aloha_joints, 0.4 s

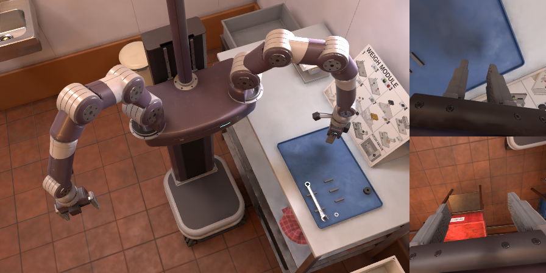R joints 60 13 39 96 0 33 -60, 239 -498 243, 0 0 -100, 0 100 0, 94. L joints 57 37 40 87 -2 17 -8, 259 493 107, -2 -1 -100, -73 69 1, 32. Torso joints 888. Base. Camera 824 -224 1496, -48 15 -87, 37 93 -4
[0.987, 0.643, 0.695, 1.522, -0.037, 0.296, -0.139, 0.34, 1.049, 0.230, 0.676, 1.667, -0.001, 0.569, -1.049, 1.00, 0.888, 0.000, 0.000, 0.000]

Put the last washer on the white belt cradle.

[0.737, 0.775, 0.634, 1.378, -0.004, 0.367, -0.095, 0.34, 1.050, 0.230, 0.676, 1.667, 0.000, 0.570, -1.049, 1.00, 0.888, 0.000, 0.000, 0.000]
